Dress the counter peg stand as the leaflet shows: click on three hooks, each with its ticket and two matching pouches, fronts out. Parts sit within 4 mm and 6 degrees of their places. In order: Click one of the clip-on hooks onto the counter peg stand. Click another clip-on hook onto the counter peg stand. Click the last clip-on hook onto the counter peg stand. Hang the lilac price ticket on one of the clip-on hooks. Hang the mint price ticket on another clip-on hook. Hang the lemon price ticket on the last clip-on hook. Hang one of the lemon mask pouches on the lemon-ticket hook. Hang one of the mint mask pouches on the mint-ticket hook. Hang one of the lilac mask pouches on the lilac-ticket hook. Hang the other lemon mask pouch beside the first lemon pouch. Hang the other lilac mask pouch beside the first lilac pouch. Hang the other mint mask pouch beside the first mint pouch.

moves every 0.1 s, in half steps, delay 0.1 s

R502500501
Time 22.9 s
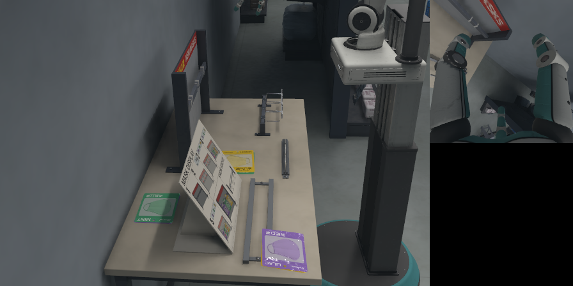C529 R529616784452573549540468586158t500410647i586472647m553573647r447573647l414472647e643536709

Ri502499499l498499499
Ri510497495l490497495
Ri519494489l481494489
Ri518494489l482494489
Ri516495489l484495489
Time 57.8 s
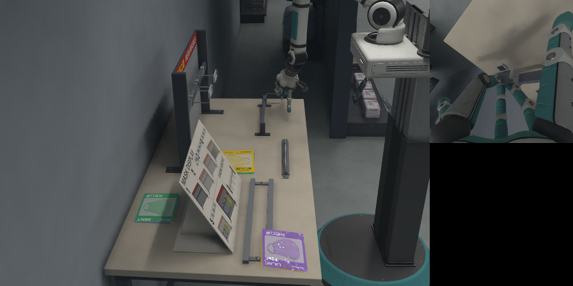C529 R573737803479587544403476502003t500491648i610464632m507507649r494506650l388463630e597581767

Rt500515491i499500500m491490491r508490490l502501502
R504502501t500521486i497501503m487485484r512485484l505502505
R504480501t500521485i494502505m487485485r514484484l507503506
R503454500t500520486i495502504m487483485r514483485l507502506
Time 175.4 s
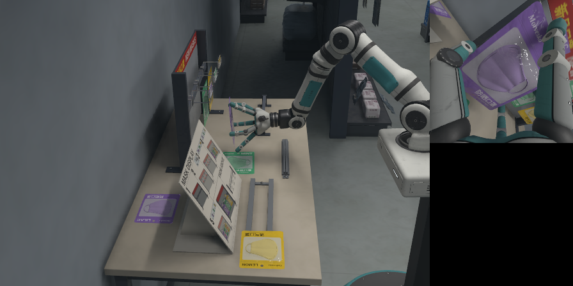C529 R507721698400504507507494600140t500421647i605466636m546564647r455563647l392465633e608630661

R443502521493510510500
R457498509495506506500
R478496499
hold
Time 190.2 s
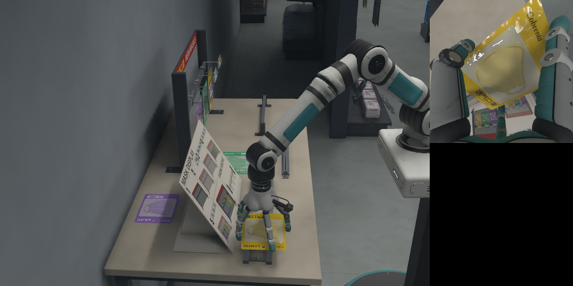C529 R527740552500600501400500510142t500419647i607465634m546563647r454563647l392465634e604620587

hold
R509476501
R520452500t500504500m498497500l500500499
R544438497
R568438495
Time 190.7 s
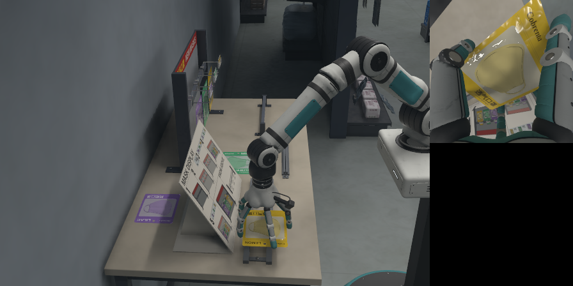C529 R531732552500600501400499510141t500420647i608465634m546562646r454563647l395466636e610614588

R585440492r501498501
R592446492
R586456493
R573466494
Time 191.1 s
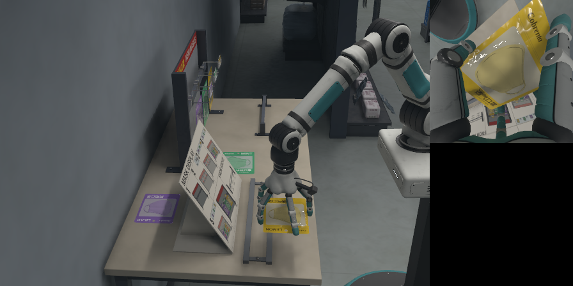C529 R547722550499600501400499510140t500420647i608465634m545562646r454563647l397467637e625603592

R558476495
R544484497
R524490500
hold
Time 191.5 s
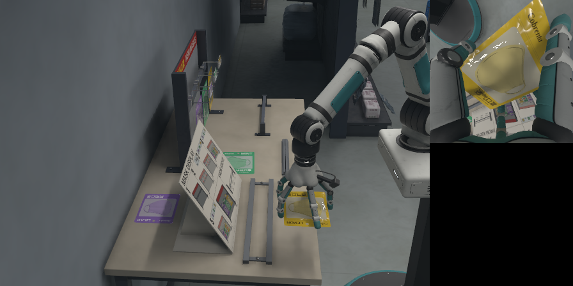C529 R559717549499600501400499510140t500420647i608465634m545562646r454562647l397467637e632599594

R502498501t500503500m498496501r501499500
hold
hold
R503498502 B506498500
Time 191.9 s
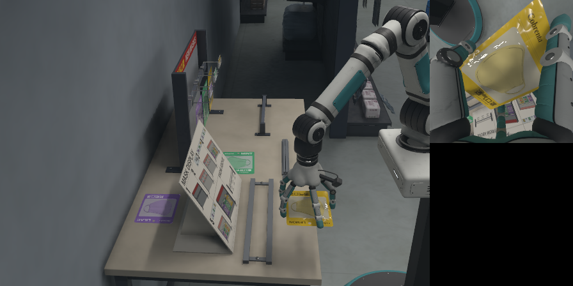C529 R559717549500600501400500510138t500421646i608465634m545561647r455562647l397467637e632599594

B515495500
B526491500
Rt500502501m499498501r501499500l495498496 B535488500
Rt500501501i501500499 B542486500
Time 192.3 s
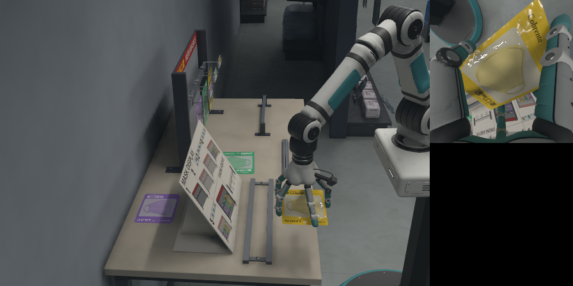C529 R552717552499600501400499510138t500421646i608465634m545561647r455562647l397467637e622599598

Rl495498495 B546485500
Ri502500498m499498500 B549484500
Rt500502500 B548484500
Rt500503500i503499498m498498500 B545485500
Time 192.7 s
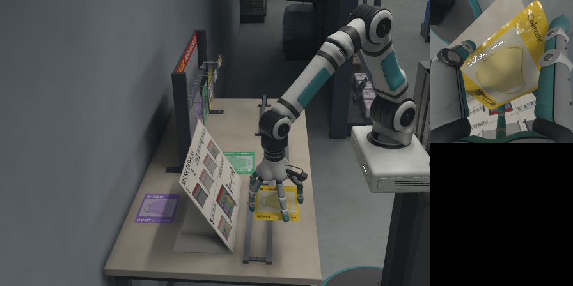C529 R531717559500600501400500510138t500420647i606466635m545561647r456561647l394465635e602599605

Rr501499500 B539487500
B531490500
Rt500502500m499498500r500500499 B522493500
Rm500498500l495499496 B512496500
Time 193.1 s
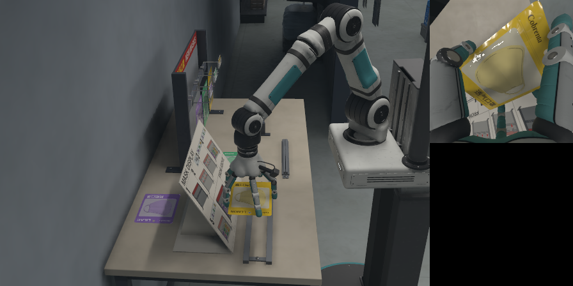C529 R515717565500600501400500510137t500421647i609465633m544561647r456561647l395466636e588599611

Rt500501500r499500500
Rl495498495
hold
Rr501500500
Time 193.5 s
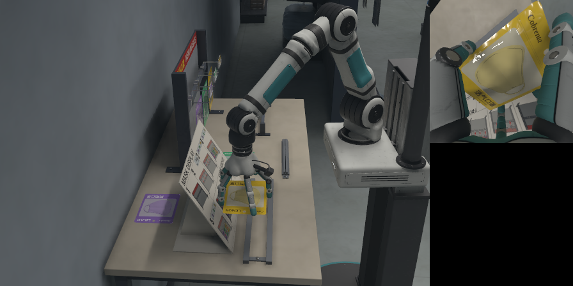C529 R514717565500600501400500510138t500421646i609465633m544561646r455561647l392465634e587599611

Ri501500499l496499497
hold
hold
R504496505
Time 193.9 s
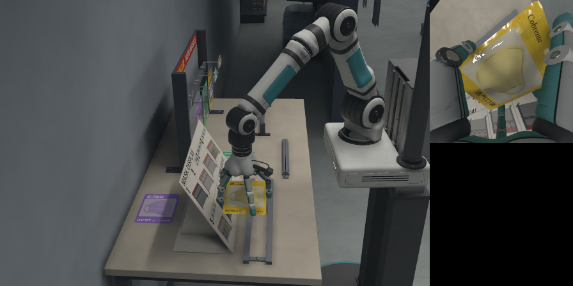C529 R514717566500600501400500510137t500421646i610465632m545561646r456561647l391465633e587599611

R506486522497504500500
R511476543494508498500
R519468566491514496500m499499500
R524468584489518495500
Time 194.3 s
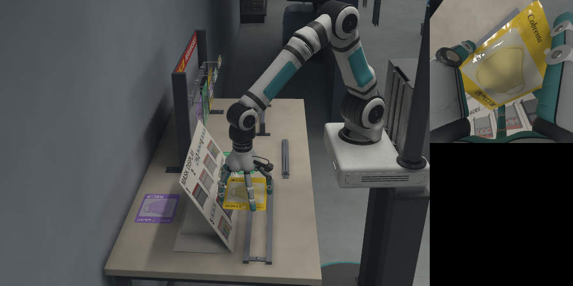C529 R516713574501600497401502516137t500421646i610465632m545561646r456561647l391464632e592596617

R526468597487522493500
R525470602486526492500
R526472605485530494500
R526476605484532496500
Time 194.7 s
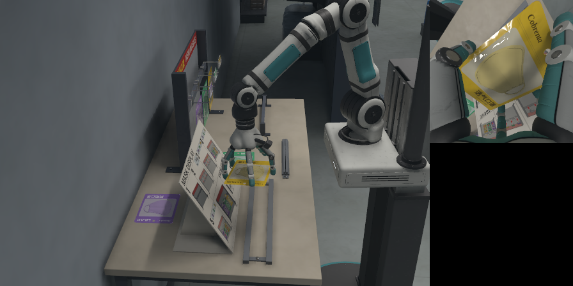C529 R520708592504599487405508531137t500421646i610465632m544562646r456561647l391464632e603592627

R525478599482532497500
R523482595484532498500
R522484592483532500500
R520486588483532500500
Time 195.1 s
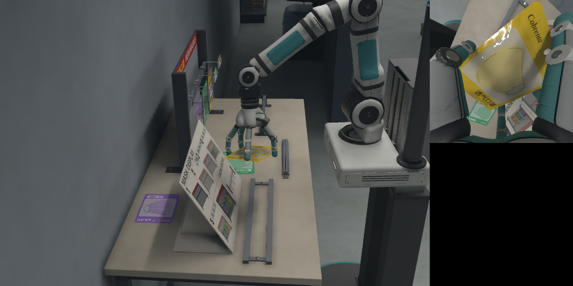C529 R526703615499596471417516554137t500421646i610465632m544562646r456561647l390464632e614591631

R520488586484532501500
R518490584485532504500
R518492582484532506500
R517494579484532506500
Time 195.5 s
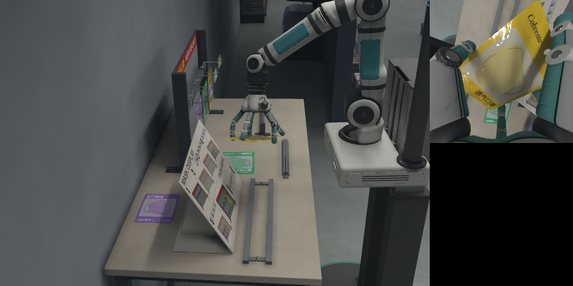C529 R529701633489591460432522570137t500421646i610465632m544562646r456561647l390464632e619591631

R516494578485532507500
R516496578487532508500
R517496576486532509500
R517498576486532509500
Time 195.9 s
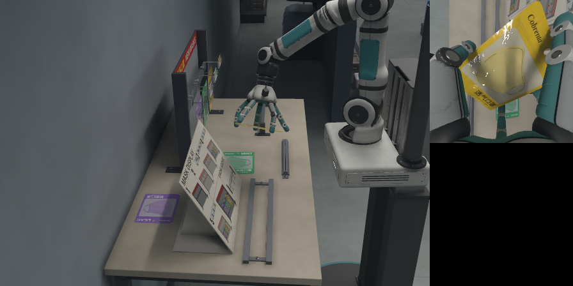C529 R532700647475585454447527580138t500421646i610465632m544562646r456561647l390464632e620591631

R516500578486532509500
R514500579486532512500
R513500581488532513500
R513500581490532515500
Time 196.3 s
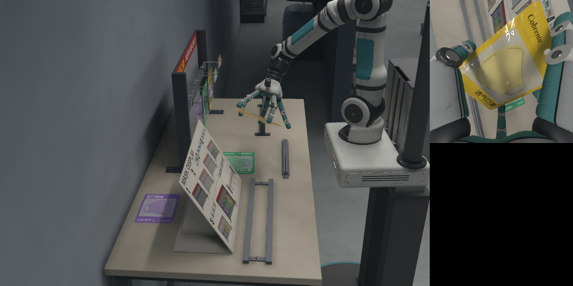C529 R534699664456577453464533587138t500421646i610465632m544562646r456561647l390464632e617591634

R514502584488530516500
R513504585490530517500
R512506590490530520500
R512508593492530521500
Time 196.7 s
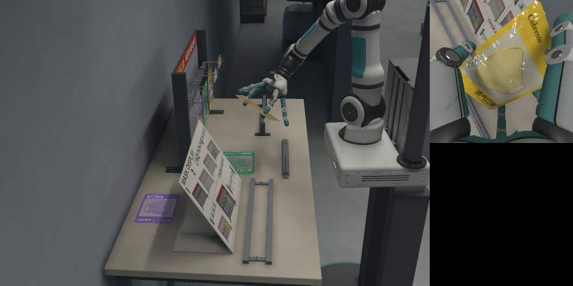C529 R536700683437566459480537591138t500421646i610465632m544562646r456561647l390464632e613592643

R510510599495530521500
R508512602496530522500
R507514603498528523500
R504514604501526523500
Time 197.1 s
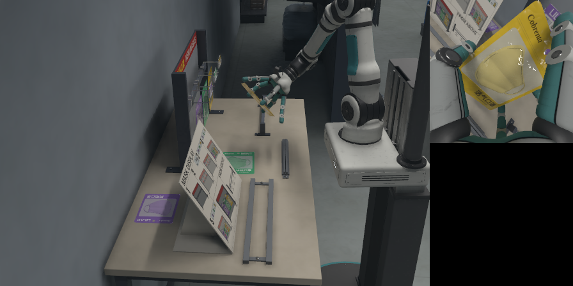C529 R538702708418551474495540592138t500421646i610465632m544562646r456561647l390464632e611595659

R501516604504524522500
R500518603506522522500
R495520603509522521500
R491522602512520521500
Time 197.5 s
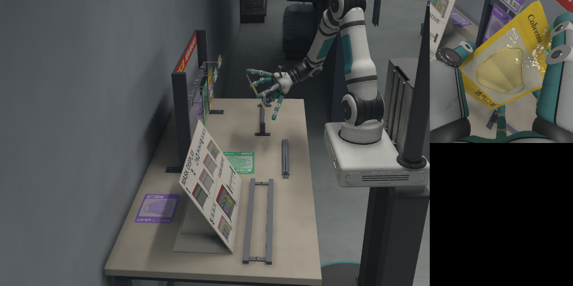C529 R538706731407537490504536593138t500421646i610465632m544562646r456561647l390464632e610603675

R489524601513518519500
R483526599514516518500
R476526599517514517500
R470528597518512516500
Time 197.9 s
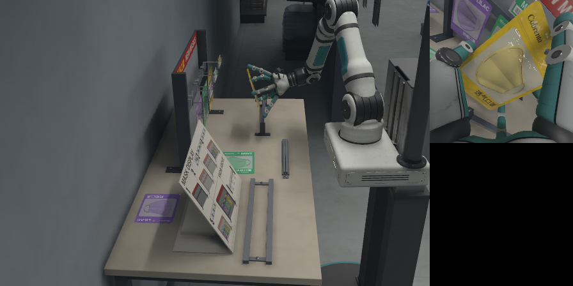C529 R535710751403525503510529595138t500421646i610465632m544562646r456561647l390464632e607615691

R461528592519512514500
R453530587521510515500
R440528577524506515500
R429526567522502514500
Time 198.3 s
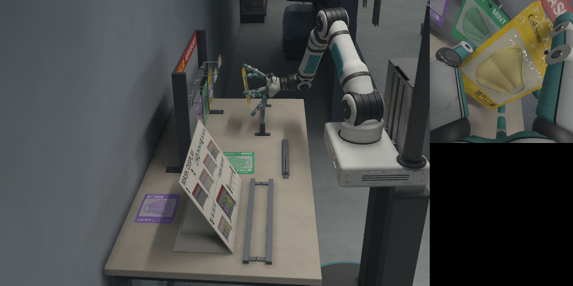C529 R527717772402513512514516598138t500421646i610465632m544562646r456562647l390464632e602631704

R426520548521500512500
R429516530517500510500
R440508516514500508500
R454502506508498506500
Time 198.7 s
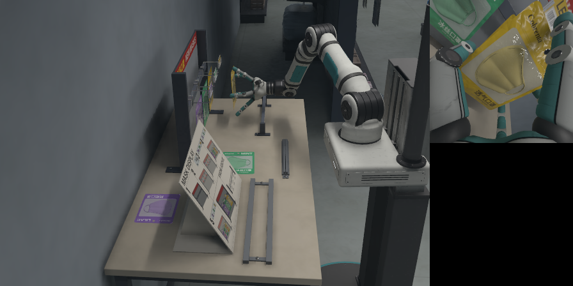C529 R511722783401503513513502599138t500421646i610465632m544562646r456561647l390464632e594645709

R473498500505498503500
hold
hold
R501496496
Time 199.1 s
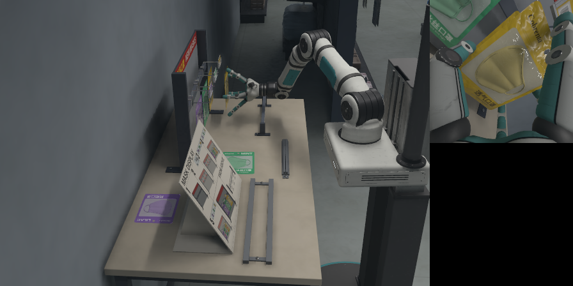C529 R507722783401501512512500599138t500421646i610465632m544562646r456561647l390464632e592647709

hold
hold
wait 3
R501498496
hold
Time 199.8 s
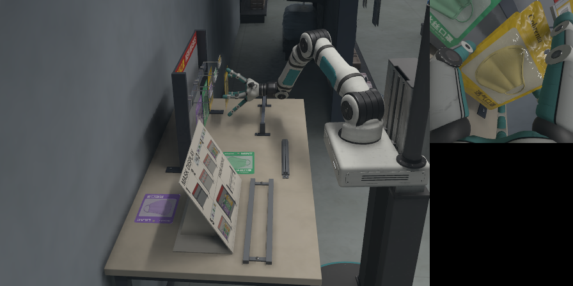C529 R507722783401501512512500599138t500421646i610465632m544562646r456561647l390464632e592647709

R501496496
hold
hold
R488496499
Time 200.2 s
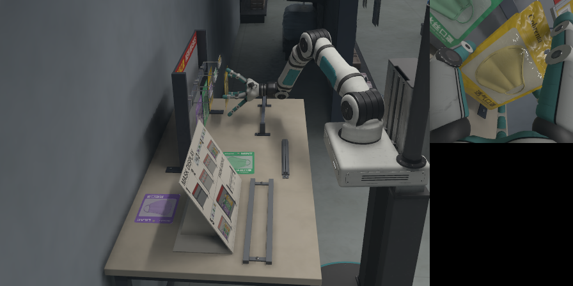C529 R507721783401501512512500599138t500421646i610465632m544562646r456562647l390464632e592646709

R473494500502500501500
R467496501
R472498502
R474498501
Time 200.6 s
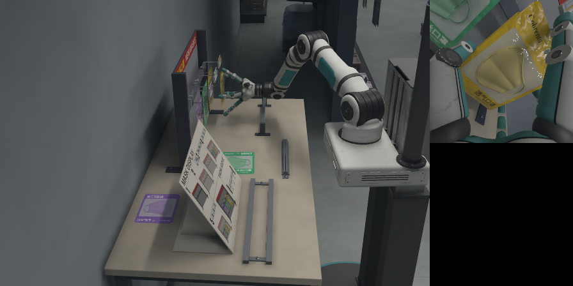C529 R500721783401500512512500599138t500421646i610465632m544562646r456562647l390464632e589648709

R477500501
R480500500
R480502500
R477500501
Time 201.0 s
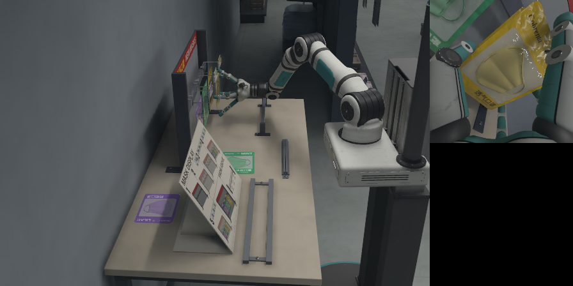C529 R495722784401500512512500599138t500421646i610465632m544562646r456561647l390464632e586651708

R474498501
R478498499
R486498500
R493498500
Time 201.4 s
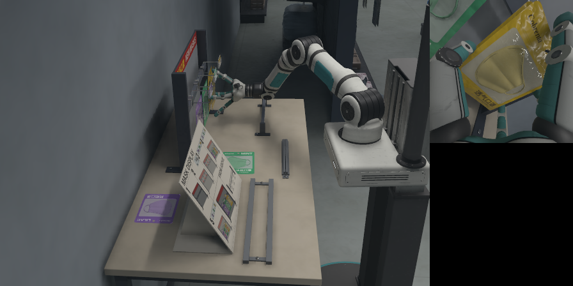C529 R490722784401500512512500599138t500421646i610465632m544562646r456561647l390464632e584653708

hold
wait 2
Rt500501500m500499500l499500499
R501498498t500499500m500500501l499500500
Rm500501500r500501500
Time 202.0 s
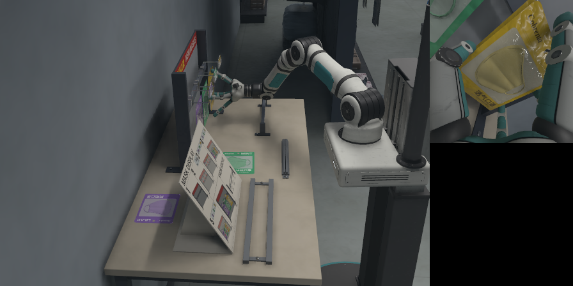C529 R490722785401500512512500599138t500421646i610465632m544562646r456561647l391465633e584653708

Rt500499500m501501500r499501500
Rt500499500r499502500l500500501
Rt500499500m501501500r499502500l502500502
Rt500495500m504504500r497504500l501500501
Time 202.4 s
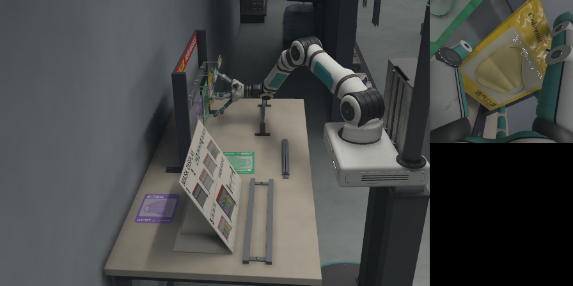C529 R490722785401500512512500599141t500419646i610465632m545563646r455563647l390464632e584653708

Rt500492500i501499499m507508500r494506500l498499498
Rt500491500i502499498m507508500r493508500
Rt500496500i502499498r495506500l497499497
Rl497499497
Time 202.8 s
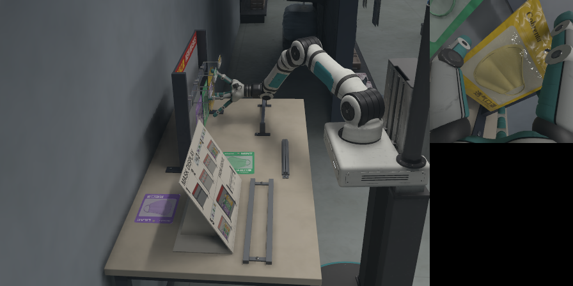C529 R490722785401500512512500599158t500409646i611464631m553572646r448571647l390464632e584653708

Rl497499497
Ri501500499
hold
R502498497l497499497
hold
R512496497
R531496495
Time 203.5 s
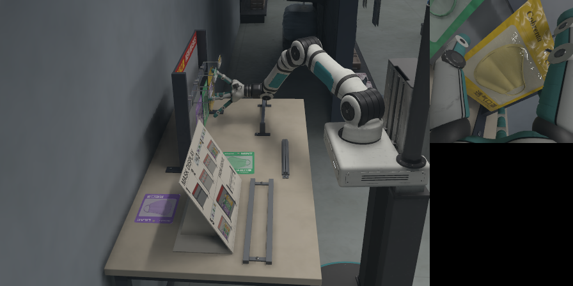C529 R491722784401500512512500599158t500410646i613464629m553573646r447573647l389464631e584653708

R550496492
R567498489
R574498489
R574496489
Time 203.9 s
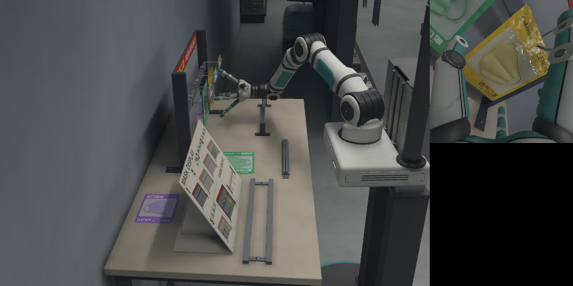C529 R502722783401500513513500599158t500410646i613464629m553573646r447573647l389464631e590648709

R556498491
R528498495
hold
hold
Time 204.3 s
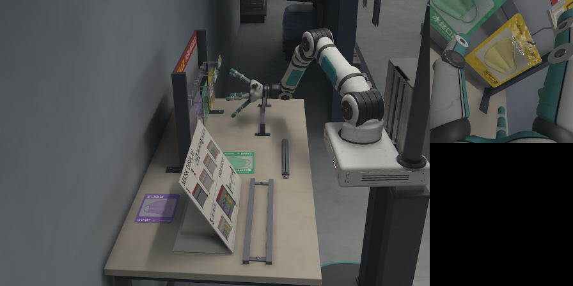C529 R511722782401500513513500599158t500410646i613464629m553573646r447573647l389464631e594646709

hold
hold
R521488491498502499500
R543476484495504497500
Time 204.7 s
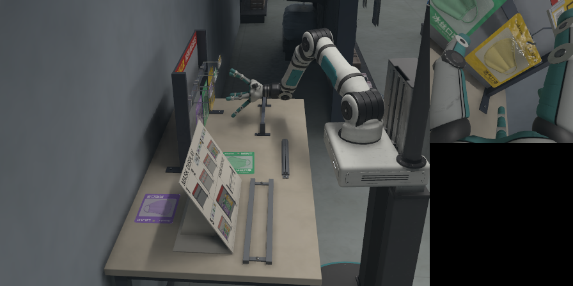C529 R514721781401501514514501599158t500410646i613464629m553573646r447573647l389464631e595644709

R553452474496502495500
R553434464496500495500
R543418454499498494500
R530410448502494494500
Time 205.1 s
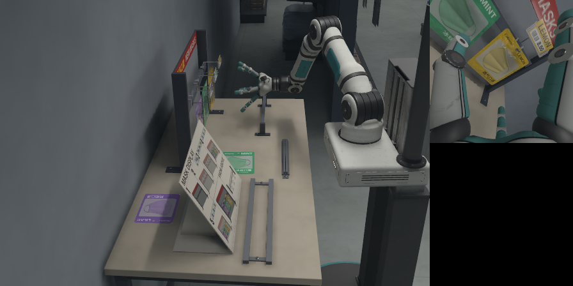C529 R524707773401505514514502599158t500410646i613464629m553573646r447573647l389464631e601628701

R519404442505492494500
R510404441506490495500
R503406438507488493500
R497408436510486493500
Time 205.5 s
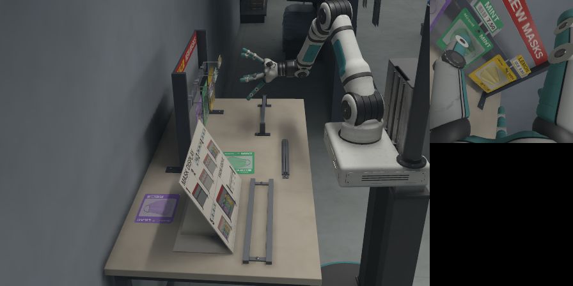C529 R526687760401510507507497600158t500410646i613464629m553573646r447573647l389464631e606612687

R491408434512486494500
R487410432513484495500
R483412431515482493500
R481416430517482493500
